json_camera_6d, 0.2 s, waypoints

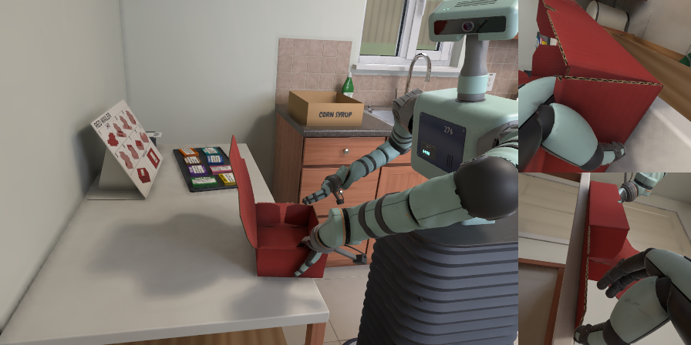R 164 100 1281, -90 43 -2, -1 -7 -100, 44, tips 13 11 104, 18 68 105, 3 68 105. L 92 235 894, -48 85 23, 11 32 -94, 15, tips 10 -24 104, 15 -52 104, 3 -53 104. Base. Camera 1359, 5 -93 -36
{"right": {"position": [0.164, 0.100, 1.281], "rotation": [0.427, 0.902, -0.066, -0.009, -0.069, -0.998], "gripper": 0.044, "thumb": [0.013, 0.011, 0.104], "index": [0.018, 0.068, 0.105], "middle": [0.003, 0.068, 0.105]}, "left": {"position": [0.092, 0.235, 0.894], "rotation": [0.870, 0.428, 0.246, 0.111, 0.315, -0.943], "gripper": 0.015, "thumb": [0.010, -0.024, 0.104], "index": [0.015, -0.052, 0.104], "middle": [0.003, -0.053, 0.104]}, "base": [0.000, 0.000, 0.000]}

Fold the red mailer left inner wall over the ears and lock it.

{"right": {"position": [0.164, 0.100, 1.281], "rotation": [0.426, 0.902, -0.066, -0.009, -0.069, -0.998], "gripper": 0.044, "thumb": [0.013, 0.011, 0.104], "index": [0.018, 0.068, 0.105], "middle": [0.003, 0.068, 0.105]}, "left": {"position": [0.092, 0.237, 0.894], "rotation": [0.868, 0.432, 0.246, 0.110, 0.316, -0.942], "gripper": 0.033, "thumb": [0.013, -0.014, 0.104], "index": [0.016, -0.061, 0.105], "middle": [0.003, -0.059, 0.105]}, "base": [0.000, 0.000, 0.000]}
